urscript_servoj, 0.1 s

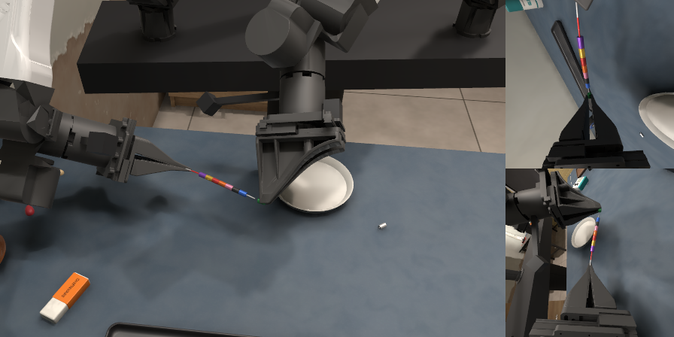R joints -14 49 88 79 37 102, 443 -229 71, -15 86 -49, 65 -29 -70, 0. L joints 50 44 85 6 126 103, 503 -121 81, 82 -6 -57, -52 33 -79, 5. Camera 913 -154 525, -72 3 -70, 3 100 1
servoj([-0.2432, 0.8614, 1.5343, 1.3704, 0.6531, 1.7752]) # right
rq_move(255) # right
servoj([0.8687, 0.7753, 1.4784, 0.1005, 2.2015, 1.8054]) # left
rq_move(238) # left

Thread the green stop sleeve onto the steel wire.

rq_move(255) # left
